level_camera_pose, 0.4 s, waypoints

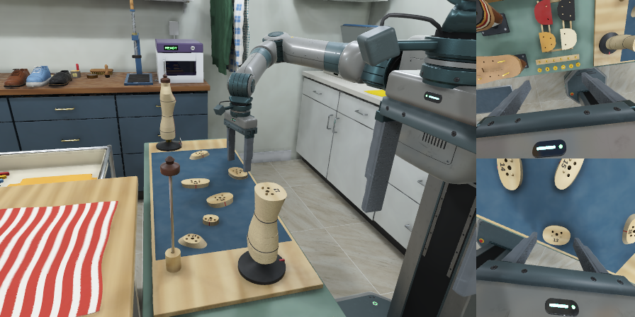R 16 449 996, 0 100 0, -53 0 85, 91. L 197 211 291, 0 100 0, -27 0 96, 128. Base. Camera 509, 1 40 92, 100 -3 0
R504612499500600500447500585091 L549553323500600500473500596128 B500500500

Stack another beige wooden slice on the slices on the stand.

R504621500500600500448500585091
